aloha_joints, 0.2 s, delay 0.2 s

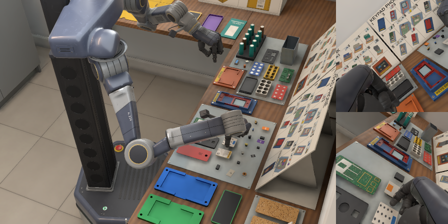R joints 57 52 -64 81 83 -90 -55, 472 -229 790, -13 5 -99, 32 95 1, 24, tips 15 20 124, 15 74 125, 6 43 74, -10 40 66, -22 39 60. L joints 77 41 -95 136 28 -68 22, 408 116 876, 29 -14 -95, -85 42 -32, 0, tips 21 -44 80, 18 -48 124, 6 -44 74, -10 -40 66, -22 -38 59. Torso joints 480. Base. Camera 439 -1351 1992, -11 72 -69, 99 10 -6
[1.348, 0.715, -1.663, 2.374, 0.485, -1.191, 0.383, 0.00, 0.021, -0.044, 0.080, 0.018, -0.048, 0.124, 0.006, -0.044, 0.074, -0.010, -0.040, 0.066, -0.022, -0.038, 0.059, 0.989, 0.909, -1.120, 1.405, 1.447, -1.571, -0.953, 0.25, 0.015, 0.020, 0.124, 0.015, 0.074, 0.125, 0.006, 0.043, 0.074, -0.010, 0.040, 0.066, -0.022, 0.039, 0.060, 0.480, 0.000, 0.000, 0.000]

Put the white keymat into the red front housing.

[1.348, 0.715, -1.663, 2.374, 0.485, -1.191, 0.383, 0.00, 0.021, -0.044, 0.080, 0.017, -0.048, 0.125, 0.006, -0.043, 0.074, -0.010, -0.040, 0.067, -0.022, -0.038, 0.059, 0.991, 0.905, -1.121, 1.403, 1.444, -1.569, -0.956, 0.19, 0.015, 0.025, 0.124, 0.015, 0.070, 0.125, 0.006, 0.043, 0.074, -0.010, 0.040, 0.066, -0.021, 0.039, 0.060, 0.480, 0.000, 0.000, 0.000]
